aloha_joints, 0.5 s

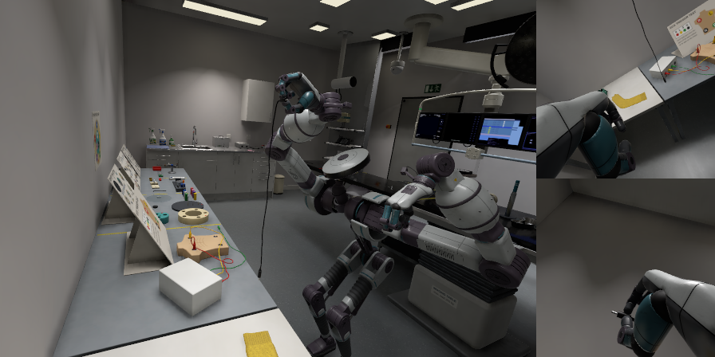R joints 163 -2 -74 71 30 -77 81, 784 288 713, 85 22 -47, 51 -13 85, 0, tips 25 44 133, 27 69 136, 9 56 79. L joints 149 97 -59 124 101 -103 29, 429 496 334, 0 0 -100, -100 -1 0, 9, tips 24 -37 133, 26 -79 135, 8 -54 93. Torso joints 283. Base. Camera 1234 968 663, -52 -82 -22, -85 52 9
[2.607, 1.700, -1.036, 2.169, 1.761, -1.798, 0.502, 0.07, 0.024, -0.037, 0.133, 0.026, -0.079, 0.135, 0.008, -0.054, 0.093, 2.841, -0.035, -1.284, 1.232, 0.519, -1.344, 1.411, 0.00, 0.025, 0.044, 0.133, 0.027, 0.069, 0.136, 0.009, 0.056, 0.079, 0.283, 0.000, 0.000, 0.000]

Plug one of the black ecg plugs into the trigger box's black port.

[2.608, 1.699, -1.034, 2.168, 1.762, -1.800, 0.502, 0.07, 0.024, -0.037, 0.133, 0.026, -0.079, 0.135, 0.008, -0.054, 0.093, 2.770, -0.004, -1.244, 1.335, 0.450, -1.400, 1.415, 0.00, 0.025, 0.051, 0.130, 0.028, 0.062, 0.132, 0.009, 0.056, 0.079, 0.282, 0.000, 0.000, 0.000]
